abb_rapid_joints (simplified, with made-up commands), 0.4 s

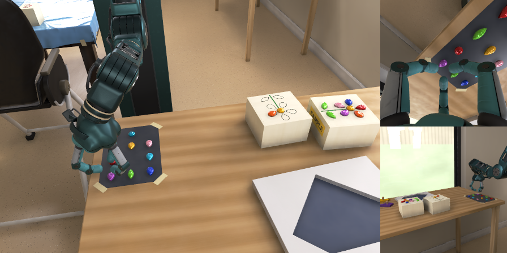R joints 11 23 81 -37 -89 -113, 513 -152 790, 0 0 -100, -14 99 0, 25, tips 0 -21 137, 18 10 137, -18 10 136. Torso joints 655. Base. Camera 1018 -75 1299, -74 18 -64, 28 96 -5
MoveAbsJ [11.0,23.4,80.9,-37.3,-88.9,-113.5], v10, fine, tool0;
g_MoveTo 24.5;
Set_thumb [0.0,-20.8,136.5];
Set_index [17.6,10.1,136.6];
Set_middle [-17.8,10.3,136.3];
Set_torso [655.3];
Set_base [0.0,0.0,0.0];

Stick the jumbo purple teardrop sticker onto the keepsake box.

MoveAbsJ [10.8,22.9,76.6,-37.5,-84.9,-111.6], v60, fine, tool0;
g_MoveTo 24.6;
Set_thumb [0.0,-20.7,136.5];
Set_index [17.6,10.1,136.3];
Set_middle [-17.7,10.2,136.3];
Set_base [0.1,0.0,0.0];
